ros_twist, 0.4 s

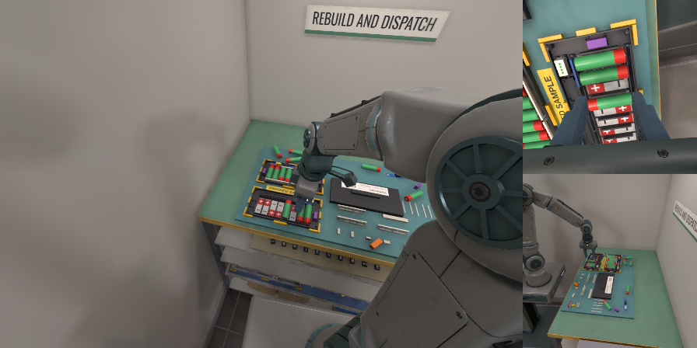R 396 124 88, 2 9 -100, -98 18 0, 46. Base. Camera 3 165 585, 69 13 -72, 18 -98 0

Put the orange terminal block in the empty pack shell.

twist: {linear: {x: -0.064, y: -0.249, z: 0.066}, angular: {x: 0.61, y: -0.23, z: -0.70}}
gripper: {position: 0.046}
cmd_vel: {linear: {x: 0.000, y: 0.000}, angular: {z: 0.000}}
